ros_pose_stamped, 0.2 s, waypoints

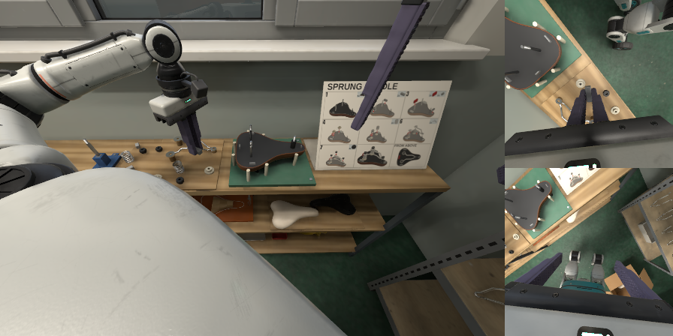R 372 10 353, 0 0 -100, 0 -100 0, 128. L 307 441 142, -1 1 -100, -98 -21 0, 13. Base. Camera 130 53 467, 51 46 -73, 67 -75 0
right_pose: {position: {x: 0.3723, y: 0.0101, z: 0.3526}, orientation: {x: 1.000, y: 0.001, z: 0.001, w: 0.000}}
right_gripper: {position: 0.1280}
left_pose: {position: {x: 0.3068, y: 0.4407, z: 0.1419}, orientation: {x: -0.778, y: 0.629, z: 0.005, w: 0.001}}
left_gripper: {position: 0.0134}
base: {forward: 0.0000, left: 0.0000, turn_left: 0.000}

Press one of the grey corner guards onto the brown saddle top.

right_pose: {position: {x: 0.3723, y: 0.0101, z: 0.3526}, orientation: {x: 1.000, y: 0.001, z: 0.000, w: 0.000}}
left_pose: {position: {x: 0.3470, y: 0.3981, z: 0.1478}, orientation: {x: -0.825, y: 0.566, z: 0.003, w: 0.001}}
left_gripper: {position: 0.0000}
base: {forward: -0.0001, left: 0.0000, turn_left: 0.000}
